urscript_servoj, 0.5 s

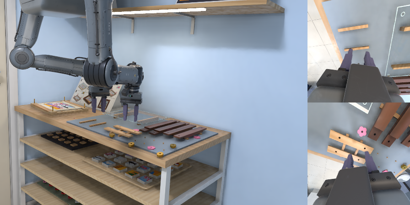R joints 0 -1 -33 90 -25 -90 12, 343 -2 85, 0 1 -100, 73 -68 -1, 38. L joints -21 5 -17 110 38 -88 63, 291 211 85, 0 0 -100, 99 -11 0, 38. Torso joints 619. Base. Camera -376 -1057 402, 62 76 -18, 78 -62 6
servoj([-0.0001, -0.0100, -0.5805, 1.5723, -0.4443, -1.5770, 0.2051]) # right
rq_move(152) # right
servoj([-0.3590, 0.0943, -0.2941, 1.9160, 0.6707, -1.5421, 1.0971]) # left
rq_move(152) # left
set_torso([0.619])
set_base([0.000, 0.000, 0.0000])

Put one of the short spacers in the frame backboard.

servoj([-0.0063, -0.0011, -0.5747, 1.5749, -0.5088, -1.5708, 0.1243]) # right
servoj([-0.3598, 0.0923, -0.2928, 1.9163, 0.6701, -1.5417, 1.0959]) # left
set_base([0.000, 0.000, 0.0005])
